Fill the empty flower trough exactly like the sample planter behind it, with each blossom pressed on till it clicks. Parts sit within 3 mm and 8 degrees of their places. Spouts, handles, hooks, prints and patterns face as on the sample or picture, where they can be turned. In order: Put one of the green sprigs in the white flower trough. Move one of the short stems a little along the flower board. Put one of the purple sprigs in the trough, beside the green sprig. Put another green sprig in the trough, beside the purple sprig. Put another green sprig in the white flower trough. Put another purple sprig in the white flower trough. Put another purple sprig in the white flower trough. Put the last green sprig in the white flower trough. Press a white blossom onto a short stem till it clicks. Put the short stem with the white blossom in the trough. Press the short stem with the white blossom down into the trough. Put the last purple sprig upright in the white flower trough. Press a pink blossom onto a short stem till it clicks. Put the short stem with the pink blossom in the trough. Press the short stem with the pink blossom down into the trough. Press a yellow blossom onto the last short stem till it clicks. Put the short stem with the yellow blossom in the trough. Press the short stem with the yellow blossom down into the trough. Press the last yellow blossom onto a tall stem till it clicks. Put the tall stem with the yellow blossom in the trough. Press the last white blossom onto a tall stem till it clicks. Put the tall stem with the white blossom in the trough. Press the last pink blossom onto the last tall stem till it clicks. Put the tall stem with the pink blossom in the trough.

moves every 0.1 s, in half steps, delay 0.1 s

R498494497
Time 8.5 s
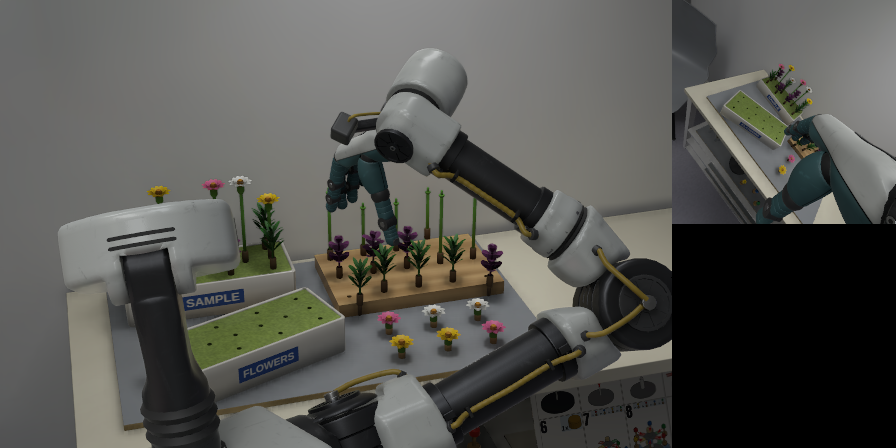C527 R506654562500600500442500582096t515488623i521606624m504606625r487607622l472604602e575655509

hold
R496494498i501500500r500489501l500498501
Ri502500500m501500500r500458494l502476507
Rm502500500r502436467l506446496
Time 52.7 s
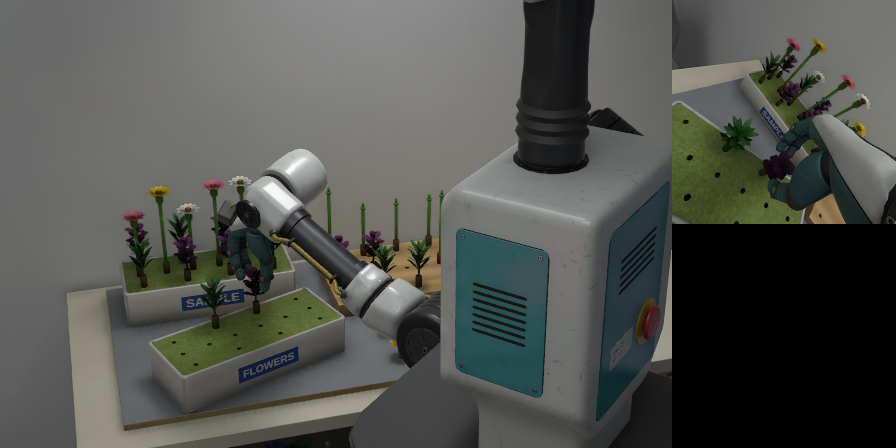C527 R465711626500600500440500580042t514518624i524575625m506575625r490543557l478541552e531692554

Rt500499500r500499504l500499503
R500488497t500495500i500506500m500506500r499501503
R500472497r500500502l500500502
R504456499r500500502
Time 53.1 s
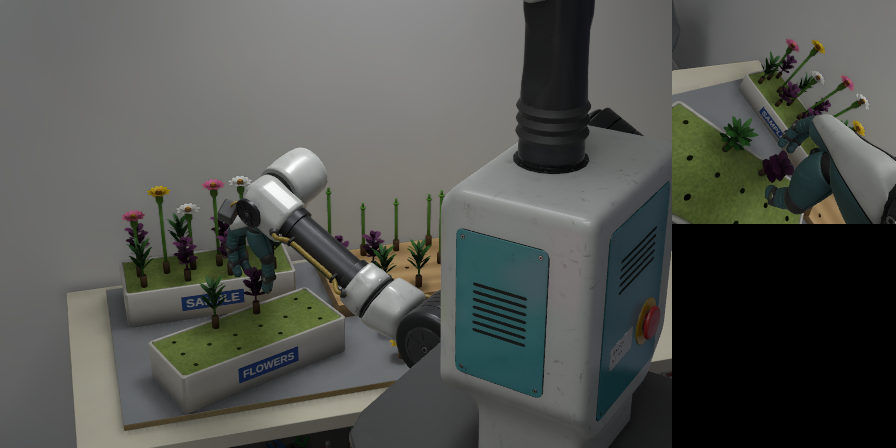C527 R465709626500600500440500580056t515511624i524582625m506582625r490542563l478540556e531692554

R510450503500498500500
R523458511500494500500r500499501l500500502
R541474522500490500500r500499501
R564490533500488500500r500499501
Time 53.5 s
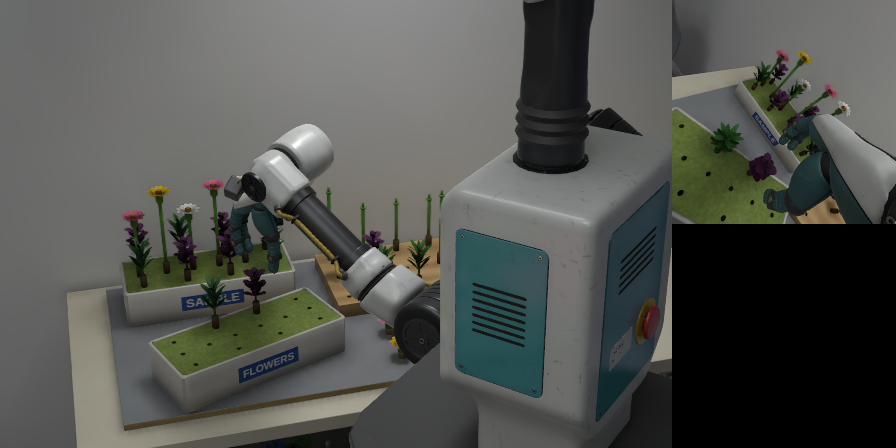C527 R468701627500600500438500579062t515508624i524585625m506585625r490541565l478539559e531690557

R581498543500484500500l501500501
R590502548500482500500r500500501
R595504552500480500500
R595504552500478500500
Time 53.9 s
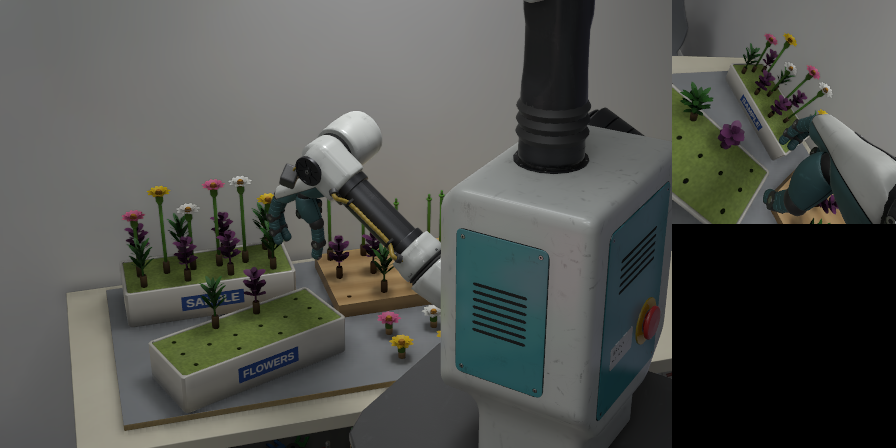C527 R484702637500600500430500571062t515508624i524585625m506585625r490540566l479539560e547692569

R593502553500478500500
R592502551500478500500
R590504548501480502500
R581508543501484502500
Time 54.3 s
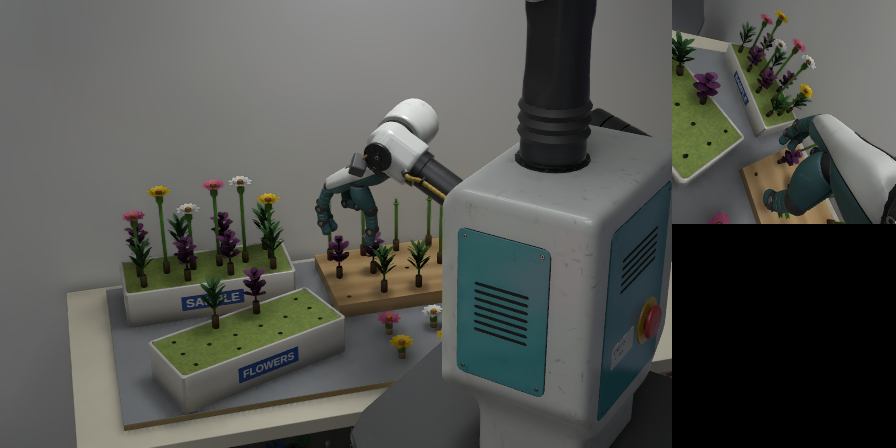C527 R504703648500600500419500559062t515508624i524585625m506585625r490540566l479539560e576686584

R566512536500488500500
R544516523498492501500
R523522511500494500500
R507520502
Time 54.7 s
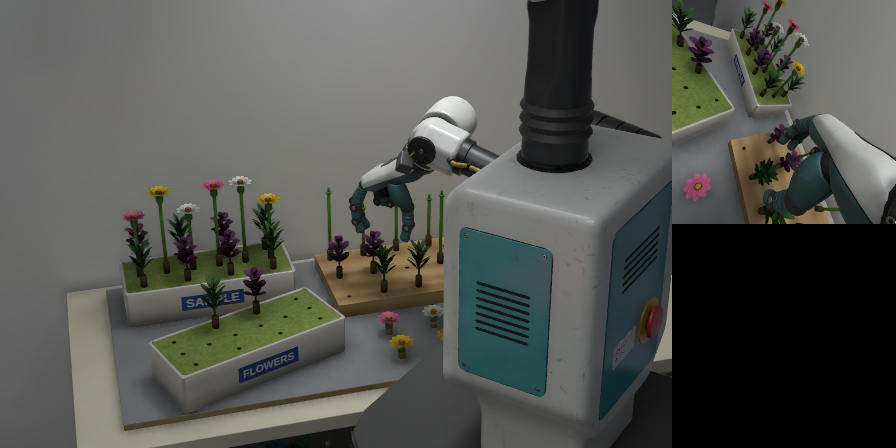C527 R516707655500600500415500552062t515508624i524585625m506585625r490540566l479539560e594675590

hold
R499500498500500500500
hold
hold
R499518498t500506500i500495500m500495500
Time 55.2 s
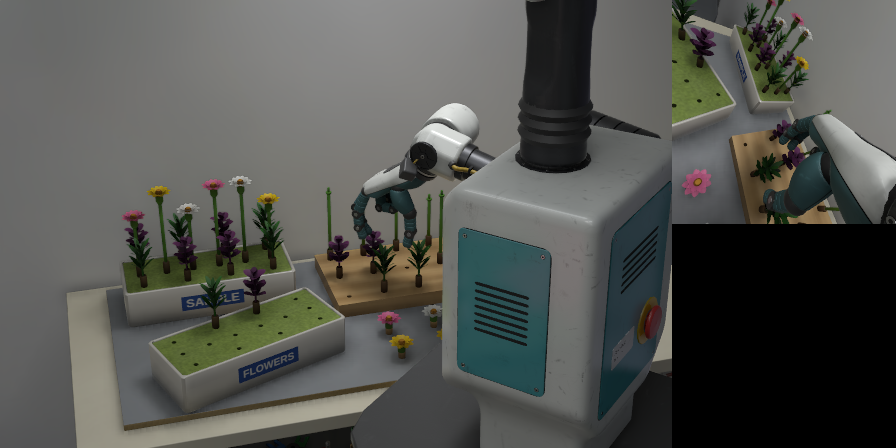C527 R516709655500600500414500552062t515508624i524585625m506585625r490540566l479539560e595675590

R497536500
R497542500t500506500i500495500
R496528501t500504500i500495500m500496500
R497514500t500504500i500495500m500496500
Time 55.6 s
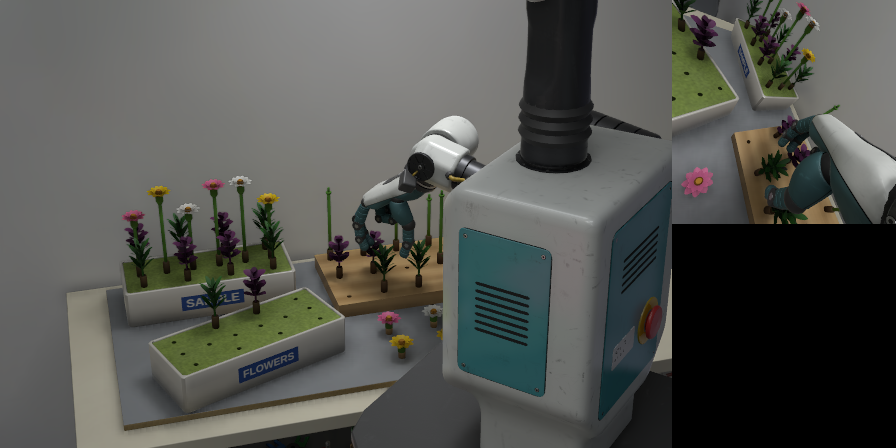C527 R516715656500600500414500552052t515513624i524581625m506581625r490540566l479539560e593678588

Rt500504500i500495500m500496500
R500498497t500504500i500495500m500496500
Rt500504500i500495500m500496500
Ri500495500m500496500
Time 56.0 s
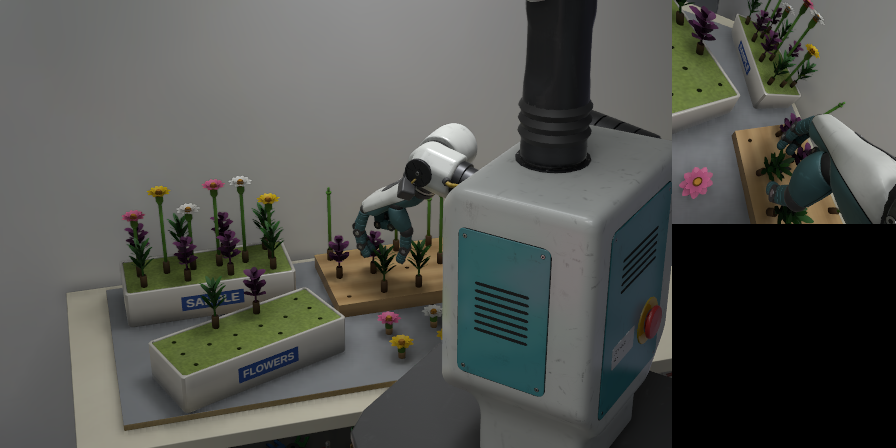C527 R516717656500600500414500552042t515518624i524575625m506576625r490540566l479539560e592679587

Rt500503500i500495500m500496500
Rt500503500i500495500m500496500
Rt500499501i500501500m500496501
Ri500501500m500496501
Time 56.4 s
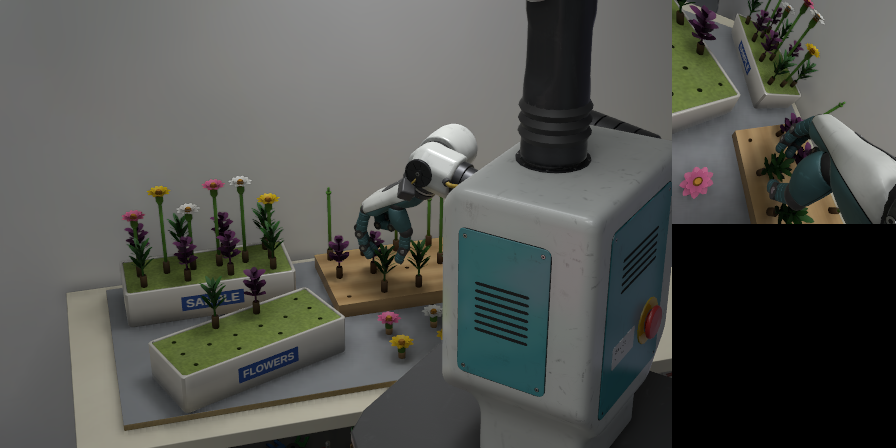C527 R516717656500600500414500552035t515520624i524570626m506571625r490540566l479539560e592679587

Rt500501500i500499500m500501500
Rt501507499i500495499m500500499r500500499l500500499
R500488497t501513498i499493499m500498499r500500497l500500497
R500472497t501512498m500495499
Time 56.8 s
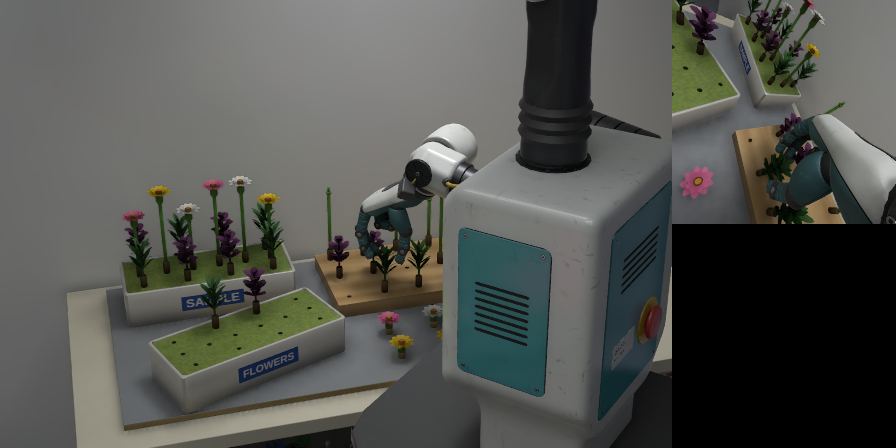C527 R516717656500600500414500552035t515520625i524570626m506570625r490540566l479539560e592679587

R499456498i499494499r500500497
R495444496t500511498i499492498m500493498r500500497l501501498
R485444489t500512498i499492498l501501498
R466454478r500500497l501501498
